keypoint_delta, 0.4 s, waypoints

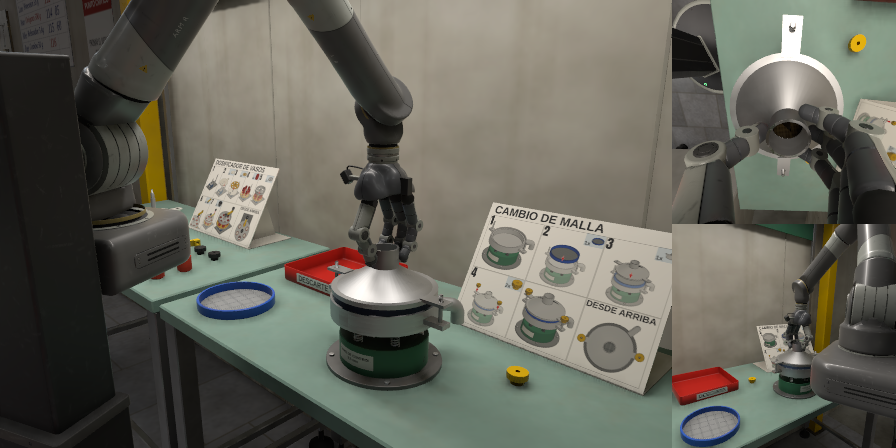R 84 311 975, 0 100 1, 72 0 69, 50, tips 0 -32 174, 30 27 175, 0 41 178, -30 28 176. Base. Camera 542, 0 25 97, 100 2 0

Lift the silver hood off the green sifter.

R500480500515501512492499491t500525491i500491499m500473494r500490498 B500500500
